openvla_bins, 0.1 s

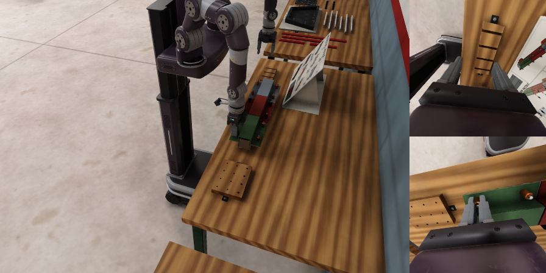R 135 -21 1323, 3 74 67, 36 -64 68, 12. L 354 -491 1724, 2 73 68, 93 23 -28, 68. Base. Camera 1855, -2 -73 -68

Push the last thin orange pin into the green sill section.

128 128 128 128 128 128 60 128 128 128 128 128 128 184 128 128 128
